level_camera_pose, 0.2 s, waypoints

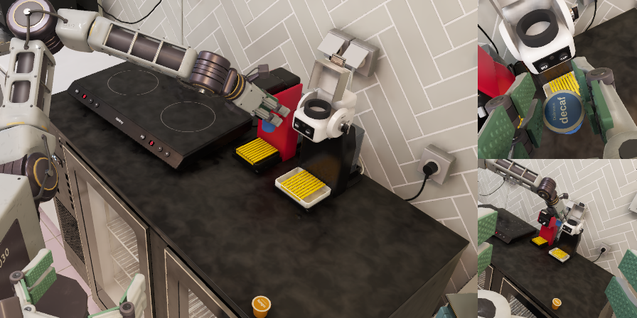R -147 511 406, 29 7 95, 96 -2 -29, 112. L 123 686 1069, 67 63 39, 50 0 -87, 40. Camera 1961, 3 62 78, 100 -6 0
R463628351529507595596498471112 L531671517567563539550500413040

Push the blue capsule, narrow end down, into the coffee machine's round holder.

R463628352529507596596497471112 L537666520565560547559500419040
